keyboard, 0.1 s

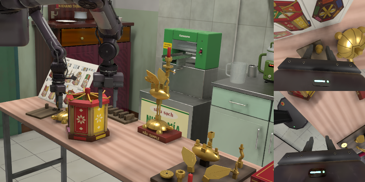R -93 403 1262, 0 100 0, 99 0 13, 42. L -397 590 1801, 0 100 0, 46 0 -89, 44. Base. Camera 1392, 1 26 96, 100 -4 0

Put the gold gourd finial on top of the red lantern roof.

L> f1 x40
